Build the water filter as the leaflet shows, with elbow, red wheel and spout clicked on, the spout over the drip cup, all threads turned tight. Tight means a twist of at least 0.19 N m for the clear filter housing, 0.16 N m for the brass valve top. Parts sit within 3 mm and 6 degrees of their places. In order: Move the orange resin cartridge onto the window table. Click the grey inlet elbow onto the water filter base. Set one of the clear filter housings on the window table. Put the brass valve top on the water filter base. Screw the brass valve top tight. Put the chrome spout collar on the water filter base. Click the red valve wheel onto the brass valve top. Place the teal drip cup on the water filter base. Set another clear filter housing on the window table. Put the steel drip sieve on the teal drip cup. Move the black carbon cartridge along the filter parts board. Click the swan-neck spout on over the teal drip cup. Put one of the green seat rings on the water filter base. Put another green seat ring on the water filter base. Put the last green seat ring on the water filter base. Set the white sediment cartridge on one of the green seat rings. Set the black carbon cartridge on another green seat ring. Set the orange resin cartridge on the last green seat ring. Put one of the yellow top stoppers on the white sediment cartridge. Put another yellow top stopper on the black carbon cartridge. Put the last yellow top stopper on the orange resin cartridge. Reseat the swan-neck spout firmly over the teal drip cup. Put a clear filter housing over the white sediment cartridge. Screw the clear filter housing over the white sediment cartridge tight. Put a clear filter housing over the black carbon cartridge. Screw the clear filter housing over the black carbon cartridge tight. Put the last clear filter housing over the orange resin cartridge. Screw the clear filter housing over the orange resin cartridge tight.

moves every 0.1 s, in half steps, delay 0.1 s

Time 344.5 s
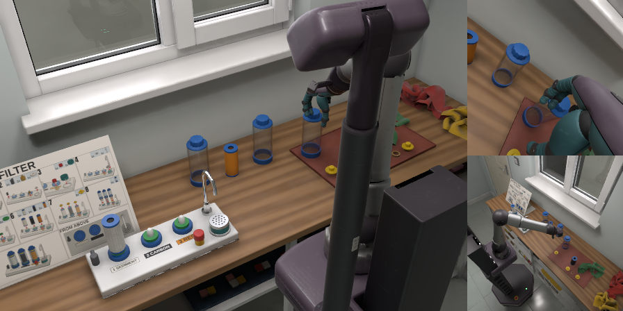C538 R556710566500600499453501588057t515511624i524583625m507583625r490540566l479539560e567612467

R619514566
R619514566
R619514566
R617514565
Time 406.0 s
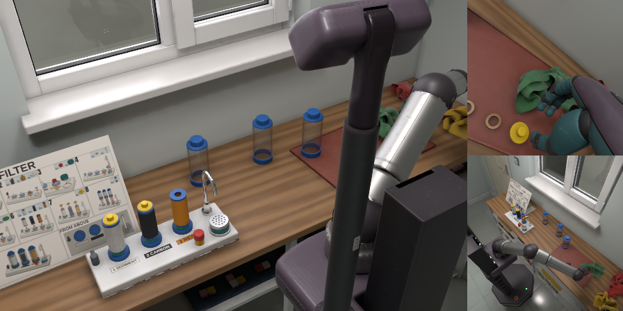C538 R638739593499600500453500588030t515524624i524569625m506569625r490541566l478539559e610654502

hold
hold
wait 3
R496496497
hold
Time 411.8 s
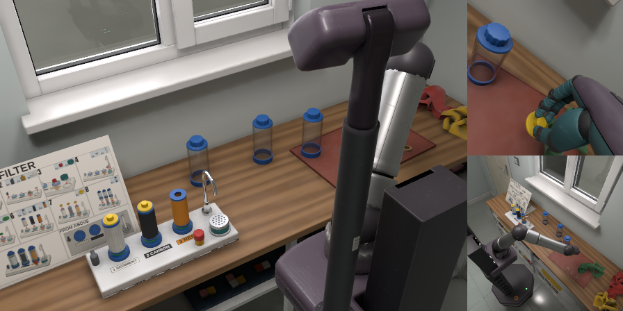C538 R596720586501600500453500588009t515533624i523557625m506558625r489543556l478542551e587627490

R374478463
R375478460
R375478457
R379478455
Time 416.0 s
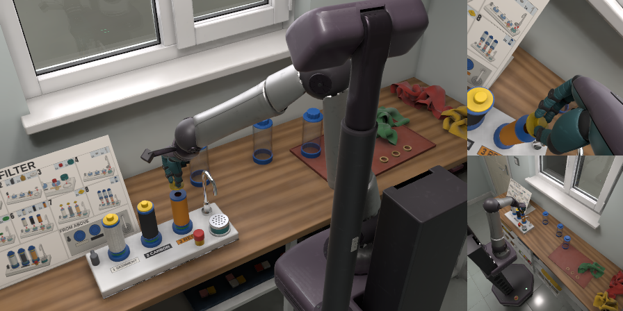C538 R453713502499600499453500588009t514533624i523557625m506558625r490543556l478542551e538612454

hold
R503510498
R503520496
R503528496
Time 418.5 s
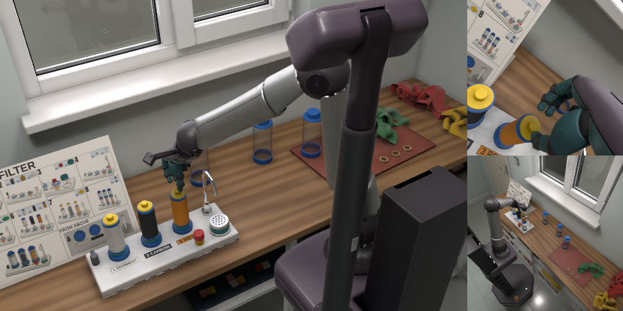C538 R453714502500600499450500587030t515524624i524570625m507569626r490541565l478539559e538612455

R513468532500462500500
R514478533500458500500
R516482532500456500500
R517484530500454500500
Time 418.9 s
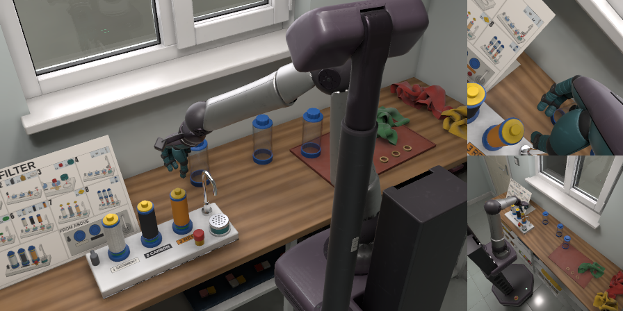C538 R454708507500600499433501575030t515524624i524570625m507569626r490540566l478539559e544611456

R519486526501454502500
R522486522501454502500
R521488518501454502500
R522486515500454500500
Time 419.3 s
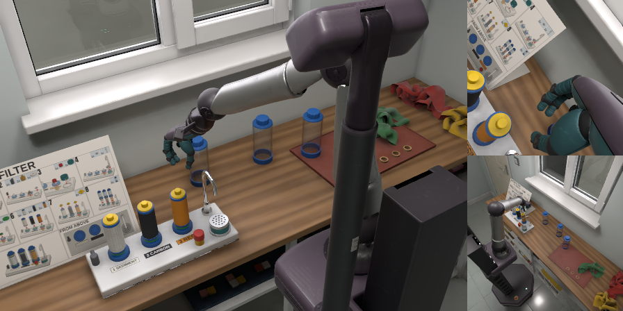C538 R457706512500600499416501554030t515524624i524570625m507569626r490540566l478539559e549611462

R524488510500454500500
R524488507500454500500
R527490503499454503500
R527490499498454501500
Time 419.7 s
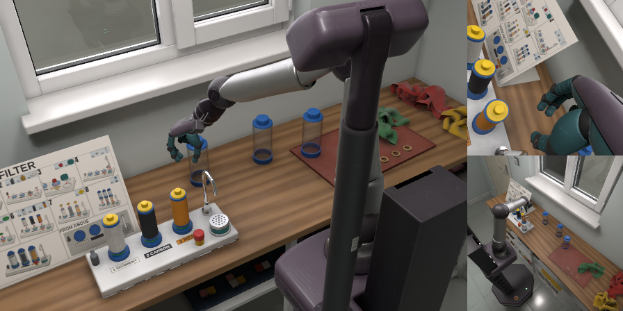C538 R460704514501600500405501530030t515524624i524570625m507569626r490540566l478539559e555612468

R528490496500454500500
R527490492500454500500
R530490488501454502500
R531490485499454503500
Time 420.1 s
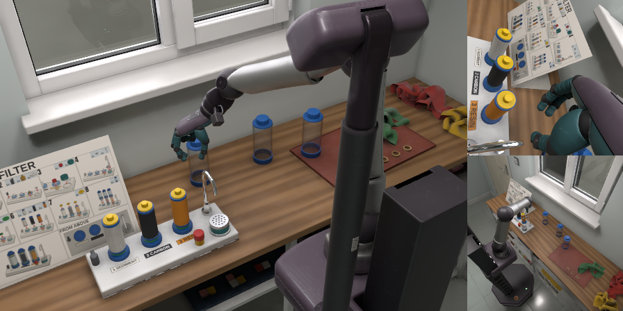C538 R465702514501600500400501499030t515524624i524570625m507569626r490540566l478539559e562615476

R531492482500454500500
R530496481500456500500
R529504479500462500500
R526514481500468500500
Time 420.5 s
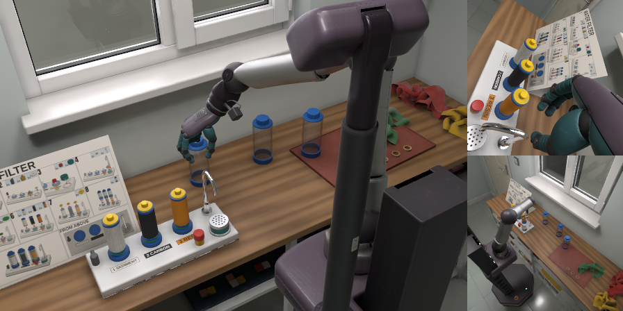C538 R470701511500600500403500476030t515524624i524570625m507569626r490540566l478539559e565616479

R521520484500476500500
R514522488500482500500
R509518491
R506510494
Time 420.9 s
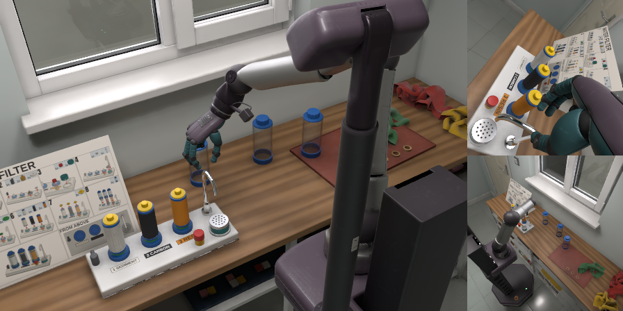C538 R473705509500600500409500460030t515524624i524570625m507569626r490540566l478539559e567619483

hold
hold
hold
R502510499498498501500
R502520499498494501500
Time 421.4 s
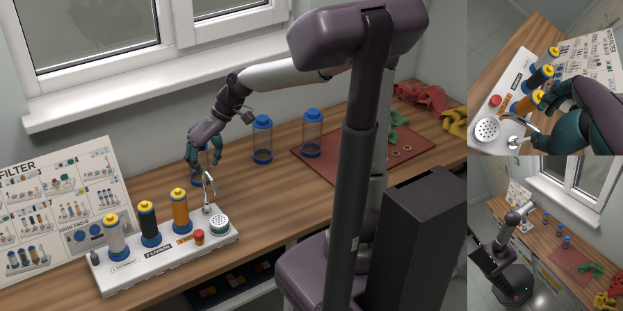C538 R474706508500600500409500459030t515524624i524570625m507569626r490540566l478539559e568619483

R503532498
R503536498
R503534496
R501528497
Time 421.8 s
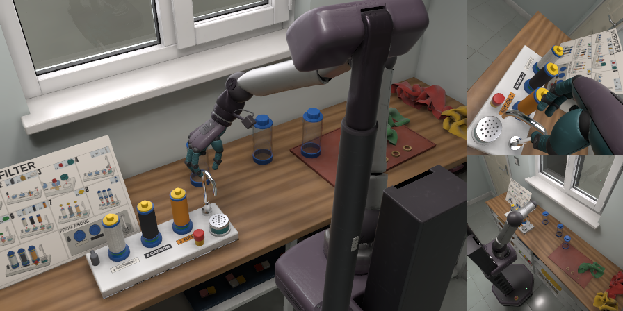C538 R474710508500600499410499456030t515524624i524570625m507569626r490540566l478539559e568621487

R502516499
R502508499
hold
hold
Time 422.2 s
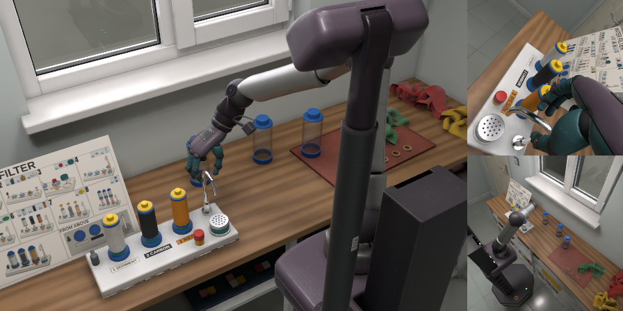C538 R474714508500600499410500456030t515524624i524570625m507569626r490540566l478539559e567622489

hold
Rt500505500i500495500m500494500
hold
Ri500495500m500494500
Rt500504500i500495500m500494500
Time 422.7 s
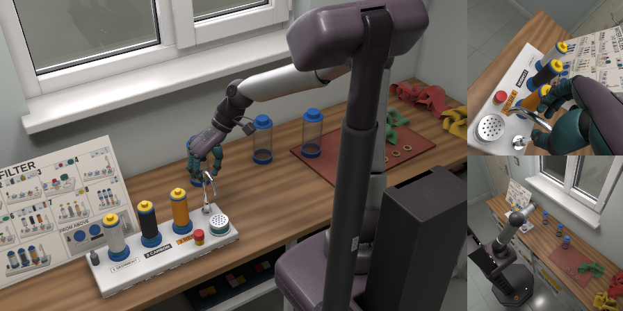C538 R474714508500600499410500456021t515528624i524565625m507564626r490540566l478539559e567622489

Rt500504500i500495500m500494500
Rt500504500i500495500m500494500
Rt500504500i500495500m500494500
Rt500504500i500495500m500494499
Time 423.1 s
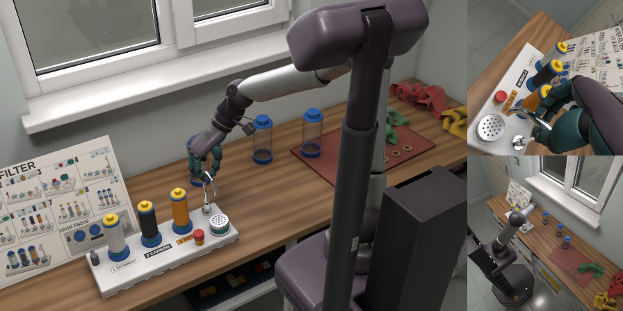C538 R474714508500600499410500456011t515533624i524560625m507558626r490540566l478539559e567622489

Rt500504500i500495500m500499499
Rt500499500i500494500
Rt501513496i499494498m499492497r500500499
Rt503525489i497489494m498485493r500500497l501500498
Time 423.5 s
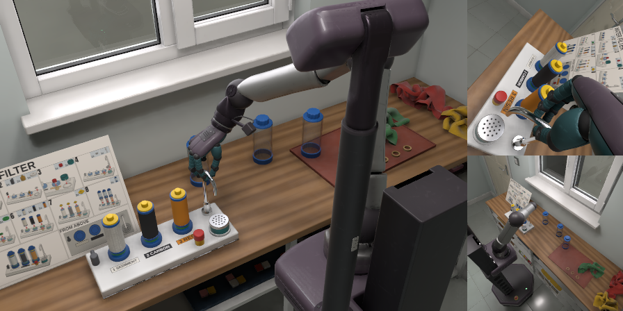C538 R473714508500600499410500456008t515533625i525556627m507557626r490540566l478539559e567622489

Rt504535483i496484491m498481490
Rr500500497l501501497
Rr500500497
Rt504532484l501500498
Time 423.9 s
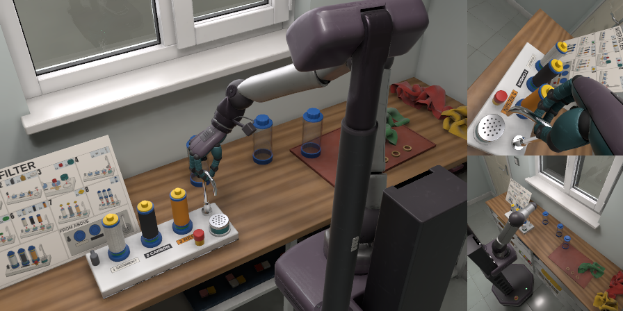C538 R474715508500600500410500456004t515536624i525556625m507555626r490540562l479540556e567622489

Rr500500497l500500498
hold
Rr500501497l500500498
hold
Ri495484493r500501497l500501498
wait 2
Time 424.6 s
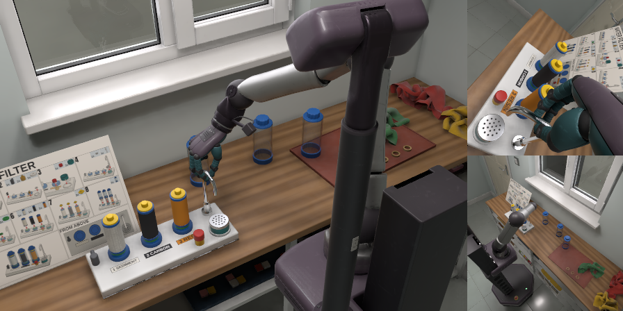C538 R474715508500600500410500456004t515536624i524556625m507556626r490541558l479540553e567622489

R502496499r500501499l500501499
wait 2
R502496499500498500500
R503496501500494500500
R504496500500490500500
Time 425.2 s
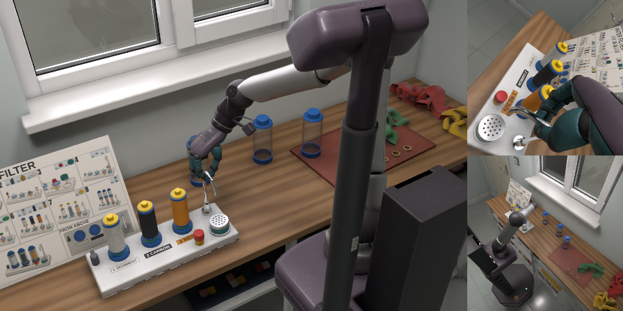C538 R474715508500600499410500456004t515536624i521556625m507556626r490542556l478542551e567622489

R505496502500490500500
hold
hold
R504496500
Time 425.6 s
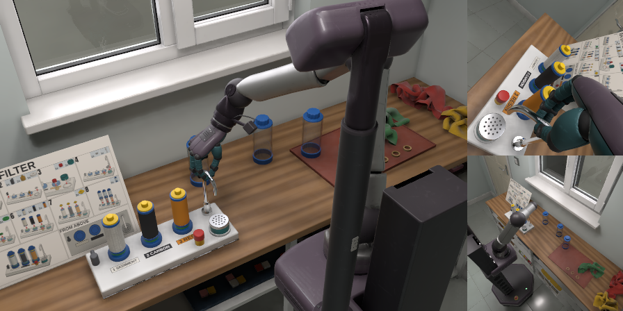C538 R474715508500600499413500451004t515537624i521557625m507556626r490542556l478542551e567623491

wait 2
R504496500500498500500t503531485i499482492m498481490r499501499
R505496502500496500500
R507496501500494500500
R506498499500494500500i496484493
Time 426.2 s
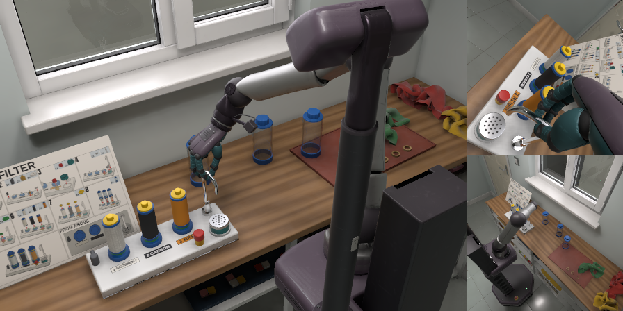C538 R474714508500600499414500450004t515536624i525556625m506555626r490543556l478542551e567623491

hold
hold
R502498499500498500500
hold
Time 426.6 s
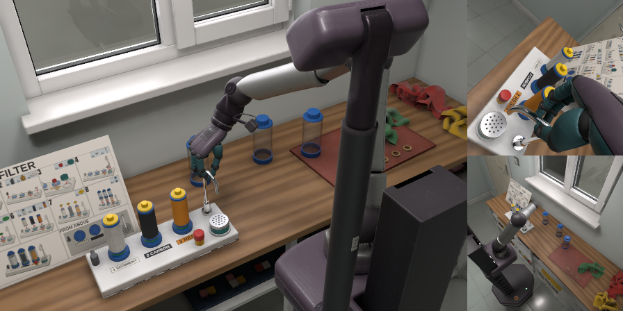C538 R474714508500600499415499448004t515536624i523556625m506555626r490543556l478542551e567624492

hold
hold
R502496499
R502492499
hold
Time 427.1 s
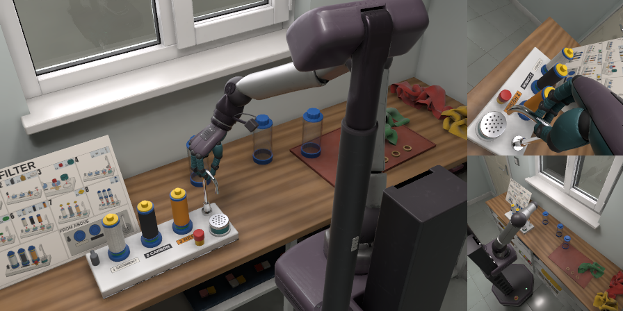C538 R474714508500600499415499447004t515536624i523556625m506555626r490543556l478542551e567624492

hold
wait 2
R503492498
R503488498t502531485m499482490
R502482499
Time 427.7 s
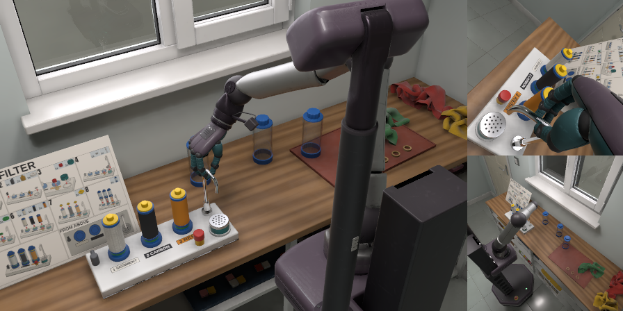C538 R474713508500600499415499447004t515536624i523556625m506555626r490543556l478542551e567624491

R502482499
hold
hold
R501502497
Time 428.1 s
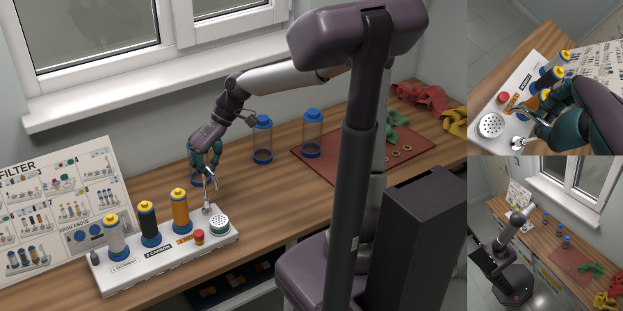C538 R474711509500600499415499447004t515536624i523556625m504555626r490543556l478542551e568623490

R502508499
R502514499
R503514498
R503510498
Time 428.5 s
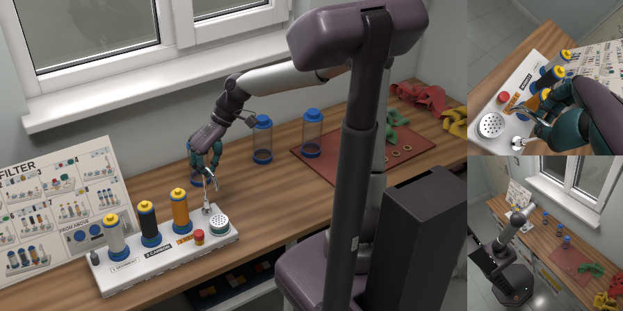C538 R474712509500600499415499447004t515536624i523556625m504555626r490543556l478542551e568623491

R502506499
R502504499t501531485i497483492
hold
hold
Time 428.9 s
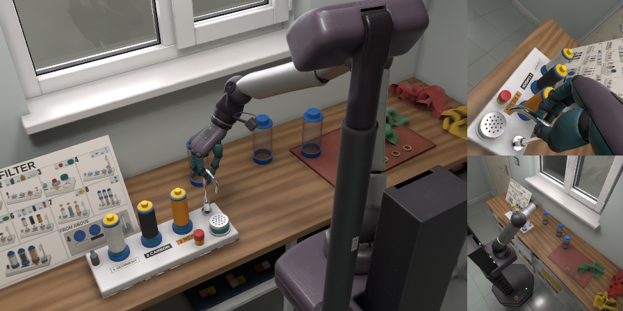C538 R474714508500600499415499447004t514536624i522556625m504555626r490543556l478542551e567624492

hold
hold
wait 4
Rt500516494i500491496m501490495
R502496499t500501500i500499500m500499500
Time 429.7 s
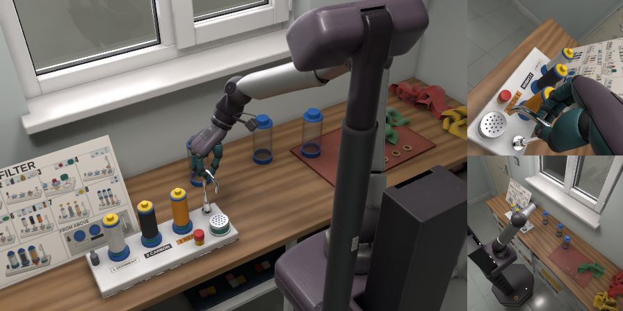C538 R474714508500600499415499447004t513536624i521556625m504555626r490543556l478542551e567624492

R504494495t500498500i500502500m500502500
R507492492502500499500t500497500i500505500m499504500
R508492489i499504500
R507494487
